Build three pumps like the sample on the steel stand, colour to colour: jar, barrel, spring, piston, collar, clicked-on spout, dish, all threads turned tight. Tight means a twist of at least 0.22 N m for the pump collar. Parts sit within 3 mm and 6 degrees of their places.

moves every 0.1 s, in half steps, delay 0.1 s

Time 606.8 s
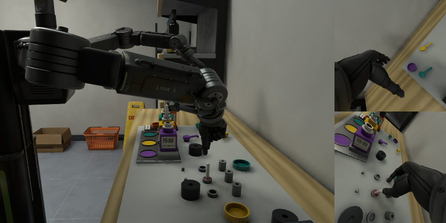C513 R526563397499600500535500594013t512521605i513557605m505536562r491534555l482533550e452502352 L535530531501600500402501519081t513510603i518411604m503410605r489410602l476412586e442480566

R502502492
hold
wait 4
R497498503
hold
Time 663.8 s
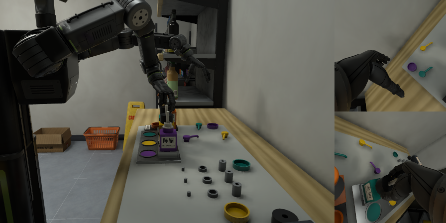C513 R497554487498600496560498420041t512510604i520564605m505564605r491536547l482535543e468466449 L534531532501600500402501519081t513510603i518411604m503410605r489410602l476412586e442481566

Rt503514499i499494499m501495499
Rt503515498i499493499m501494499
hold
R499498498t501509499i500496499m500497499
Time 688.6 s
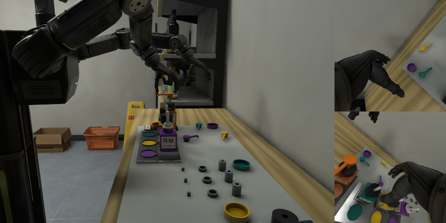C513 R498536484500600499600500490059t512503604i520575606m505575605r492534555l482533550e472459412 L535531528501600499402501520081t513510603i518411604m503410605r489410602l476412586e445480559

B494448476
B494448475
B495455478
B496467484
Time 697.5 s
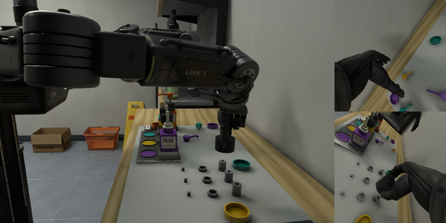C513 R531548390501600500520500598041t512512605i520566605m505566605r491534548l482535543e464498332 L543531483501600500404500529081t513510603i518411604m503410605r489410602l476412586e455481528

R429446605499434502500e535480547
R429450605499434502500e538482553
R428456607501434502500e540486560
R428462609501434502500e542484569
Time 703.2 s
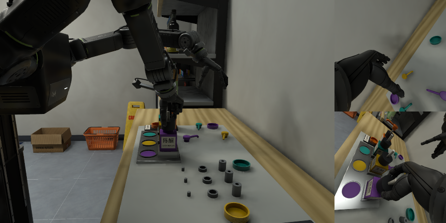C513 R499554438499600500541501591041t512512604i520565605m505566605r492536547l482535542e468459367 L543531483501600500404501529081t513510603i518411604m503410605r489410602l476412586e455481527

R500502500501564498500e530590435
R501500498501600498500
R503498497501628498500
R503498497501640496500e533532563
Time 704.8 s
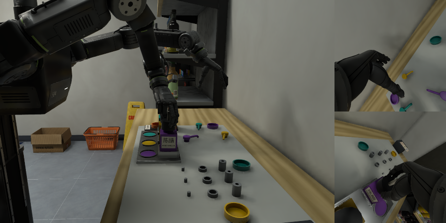C513 R500554438500600500541500409041t513512604i520565605m505566605r492536547l482535542e470465402 L543530483501600500404501529081t513510603i518411604m503410605r489410602l476412586e455481527

Rt501509499i499497500m500496499
Rt500502500i500499500m500499500
Rt500499500i500501500m500501500
Rt500499500i500501500m500502500
R499500498500490500500t500498500i500502500m500503500
R499502498500464500500t500498500i500503500m500503500e511506474
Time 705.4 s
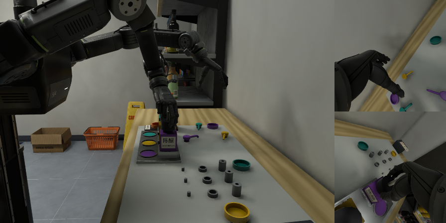C513 R500554437500600500541500409045t512509604i520566605m505567605r492536547l482535542e470465402 L543531483501600500404501529081t513510603i518411604m503410605r489410602l476412586e455481528

R499502498500430500500t500496500i500506500m500505500r500499502l500499502
R499500498500396500500r500499503l500499503
R496498499502372501500t500498500r500497504l501498505e506484417
R494498500502360501500r500499505l500499502e518512377
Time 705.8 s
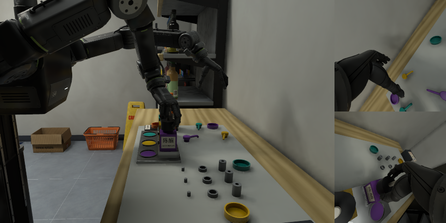C513 R500555437500600500576500435054t512506604i520572605m505572605r492535549l482534545e471463393 L543531483501600500404501529081t513510603i518411604m503410605r489410602l476412586e455481528

R496498499502356501500l501498503e521534352
R499500498502354499500t500501500r500500503l501499502e512542346
R499498498502354499500l501499502e500550351
R496498499501354498500r500500502e494558360
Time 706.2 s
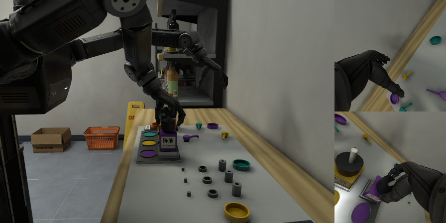C513 R500555438499600500599501516054t512505604i520572605m505572605r492534554l482532548e474468368 L543531483501600500404501529081t513510603i518411604m503410605r489410602l476412586e455481528

R497498497501360498500l500500501e489548394
R499500498502380499500
R501498498504402499500e489494478
R504496501504416499500l500500501e500524477
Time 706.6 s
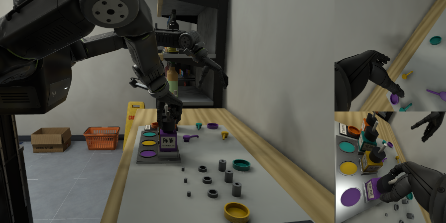C513 R499555437499600498558502581054t512506604i520572605m505572605r492534555l482532549e472473355 L543530483501600500404501529081t513510603i518411604m503410605r489410602l476412586e455481528

R503496503502416499500
R499498502502406501500
R497498497502396501500
R497498497502380501500
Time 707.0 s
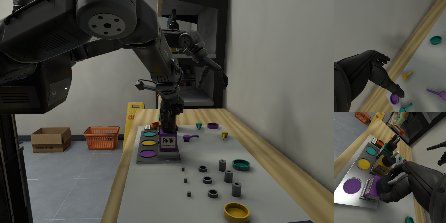C513 R500555438500600498510502599054t512506604i520572605m505572605r492534555l482532550e474487350 L543531483501600500404501529081t513510603i518411604m503410605r489410602l476412586e455481528

R496498499502366501500e534586552
R495498503502356501500e537558586
R493498502503358503500e535514611
R495498503501396502500
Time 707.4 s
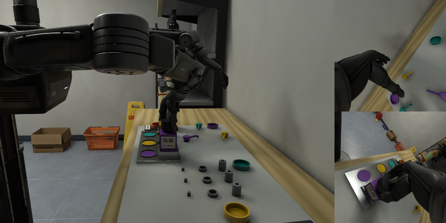C513 R500555437501600499437501578054t512506604i520572605m505572605r492534555l482532550e480498361 L543531483501600500404501529081t513510603i518411604m503410605r489410602l476412586e455481528

R496496501502444501500
hold
hold
hold
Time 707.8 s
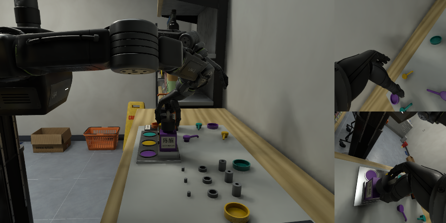C513 R499554438500600501414499551054t512506604i520572605m505572605r492534555l482532550e481497367 L543530483501600500404501529081t513510603i518411604m503410605r489410602l476412586e455481528

R500500500498500499500
R500500500
hold
hold
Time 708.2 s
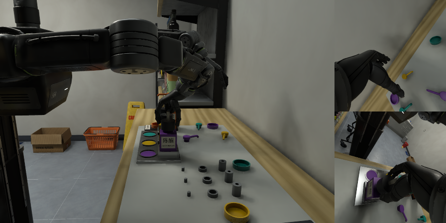C513 R500555438500600500414500551054t512506604i520572605m505572605r492534555l482532550e481497368 L543531483501600500404501529081t513510603i518411604m503410605r489410602l476412586e455481528

Rt500506500i500495500m500495500e500488506
hold
Ri500495500m500495500
Rt500504500i500495500m500495500e500486508
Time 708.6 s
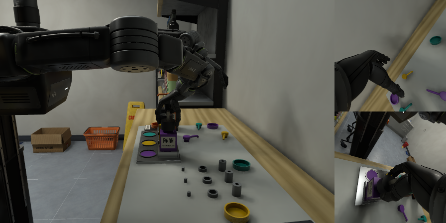C513 R500555438500600500414500551045t512511604i520568605m505569605r492534555l482532550e481495368 L543530483501600500404501529081t513510603i518411604m503410605r489410602l476412586e455481528

Rt500504500i500495500m500500501
R498498499501504498500t500501500i500499500m500499500
R498500499500528500500t501507499i499498499m500498499r500500499l500501499
R498500499500558500500t501512498i499495499m500494498r500500497l501500498
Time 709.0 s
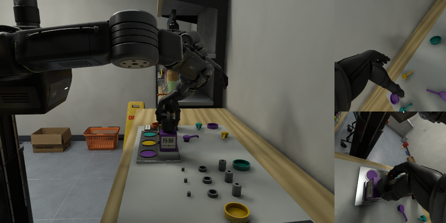C513 R500554438500600500415500553044t512511604i521567605m505568605r492534555l482532550e481493368 L543531483501600500404501529081t513510603i518411604m503410605r489410602l476412586e455481528

R499500498500594500500t501514498i499494499
R499500498501622498500t501514499i499492500m500493499l501500498
R499500498501638498500m500492499r500500498l501500498e464434433
R498498499502638501500t501513498r500500498
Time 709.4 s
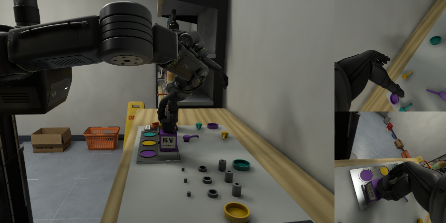C513 R500555438501600499457502590041t513513604i520567605m505567605r492534553l483533548e477488355 L543530483501600500404501529081t513510603i518411604m503410605r489410602l476412586e455481528

R498498501504608501500i499492499r500500498l500500498
R498500501504572501500
R498500499502546501500r500500498l500500498e483422541
R498500499500536500500
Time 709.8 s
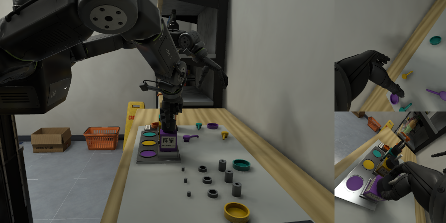C513 R500555438500600500515500599041t512512604i520565605m505566605r492534551l482533546e472472357 L543531483501600500404501529081t513510603i518411604m503410605r489410602l476412586e455481527

R499500498501534498500
R501498498499534498500t502515498i499494499m500494499r500501498l500501499e483442557
R499500498498532499500e487464540
R496500499499532502500e498494508
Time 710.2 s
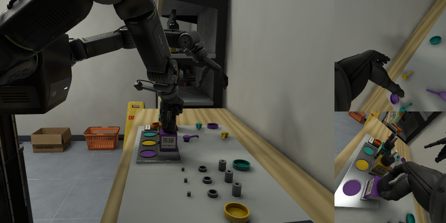C513 R500555438500600500535500594041t512512604i520566605m505566605r492534549l482533544e469460367 L543531483501600500404501529081t513510603i518411604m503410605r489410602l476412586e455481528

R496502499499538502500
R496502499500570500500e529588431
R501500498501608498500
R505498497501636496500t502513498m500492498r499501499l500501499
